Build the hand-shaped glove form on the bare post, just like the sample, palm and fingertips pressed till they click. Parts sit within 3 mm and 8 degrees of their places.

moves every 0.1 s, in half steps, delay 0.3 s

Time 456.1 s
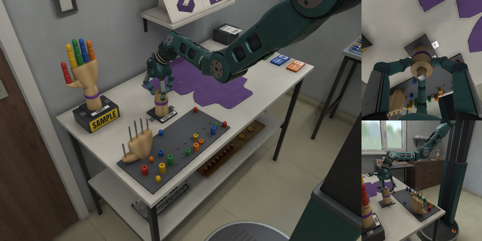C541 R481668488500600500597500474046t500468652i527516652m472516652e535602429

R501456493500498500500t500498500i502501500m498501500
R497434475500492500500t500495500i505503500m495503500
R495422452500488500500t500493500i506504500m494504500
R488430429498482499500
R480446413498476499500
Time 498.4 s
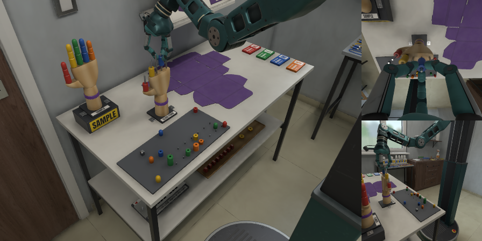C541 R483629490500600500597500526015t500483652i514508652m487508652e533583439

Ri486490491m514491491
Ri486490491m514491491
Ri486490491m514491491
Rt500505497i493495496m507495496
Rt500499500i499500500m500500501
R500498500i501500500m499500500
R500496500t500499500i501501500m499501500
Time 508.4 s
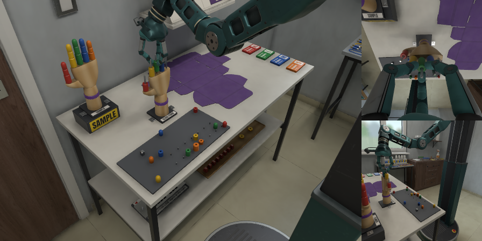C541 R479630485500600500597500526015t500484651i514508651m486508651e532585436

Rt500502499i496498498m504498498
R500498500t500499500i501500500m499500500
R500496500i501501500
R500492500t500499500i501501500m499501500
R498474499500502500500
R498454499500504500500
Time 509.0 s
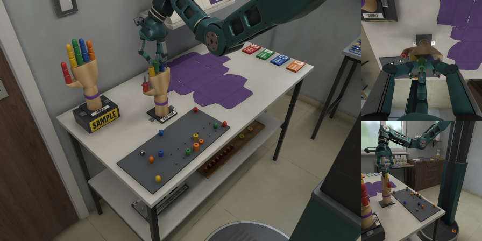C541 R479630485500600500597500526018t500482651i515509652m485509652e532585436

R497432495500512500500
R500428490500520500500t500499500i501501500m499501500
R521454481500528500500t500498500i502501500m498501500
R547494476500532500500t500498501i502501501m498501501
R576526476498530499500t500498501i502501501m498501501
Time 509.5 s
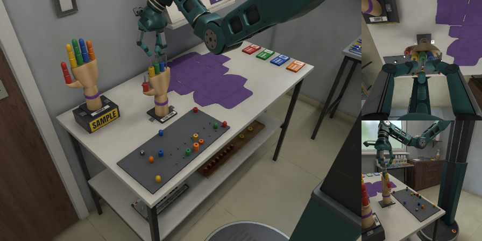C541 R478619484500600500598500521020t500482651i516509652m484509651e531584437

R591540483498524499500
R597550497500516500500
R591556511500512500500t500499500
R578564531500508500500
R564572545498506499500
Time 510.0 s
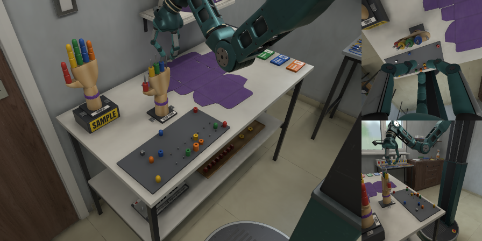C541 R494621479500600500600500497025t500479652i518511653m482510652e539593430

R550582553500504497500
R538588548501504498500
R529596534501504498500
R523600516502504501500
R517604498502506501500
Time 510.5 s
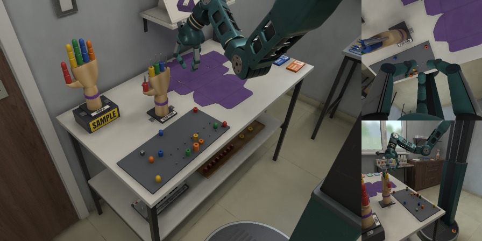C541 R511639489500600499600500490026t500478652i518511653m482511652e550598427

R511604486502506501500
R508598481501504498500
R506588479501504498500
R503566487
R501544493
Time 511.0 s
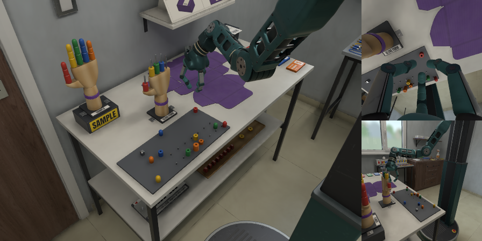C541 R516665490500600499599500486026t500478652i518511653m482511652e553600426

R498520499
hold
hold
hold
hold
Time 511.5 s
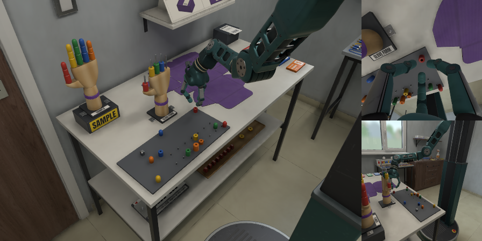C541 R517678488500600500599500484026t500478652i518511653m482511652e553600425

R502524501
R502546501
R502550501
R500540503
R500524500
hold
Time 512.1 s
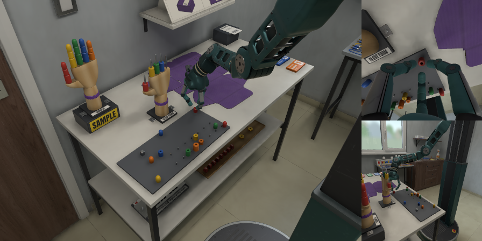C541 R517684488500600500599500485026t500478652i518511653m482511652e553599428

hold
hold
hold
hold
Rt500505500i495497500m504498500
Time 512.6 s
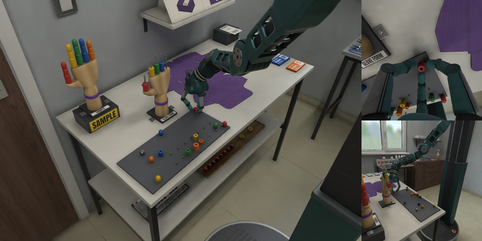C541 R517688488500600500599500484026t500478652i518511653m482511652e551596432

hold
Rt500505500i495497500m504498500
Ri499499499
Rt500504498i494497497m506497497
Rt500508496i488493494m511493494
Rt500512494i484491491m516491491
hold
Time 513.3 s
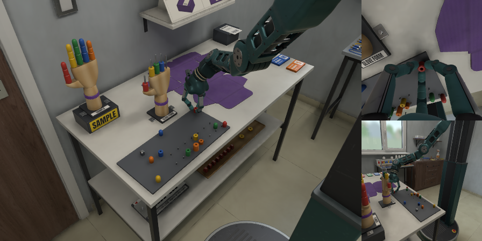C541 R517688488500600500599500484016t500483652i514508653m485508653e551596432

R500486500
R500462500m515491491
R496430499500502500500
R494404495
R483392489500504500500
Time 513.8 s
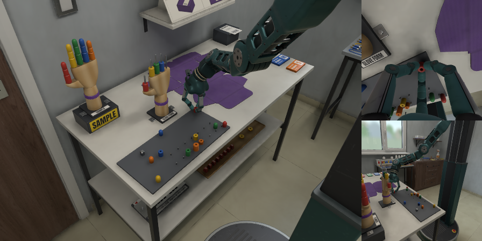C541 R517687488500600500599500485012t500486651i512507652m487508652e552596431

R468394479500506500500
R448400472500498500500
R434408468498484499500
R426412467497472500500
R428414466497466500500
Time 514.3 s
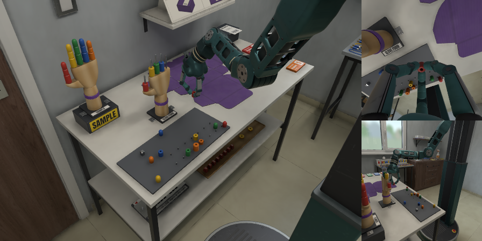C541 R513664486500600501598500482012t500486651i512507652m487508652e553602421

R426418462500462500500
R422422456500462500500
R418430452500462500500
R415436453497462500500
R415444463497460500500
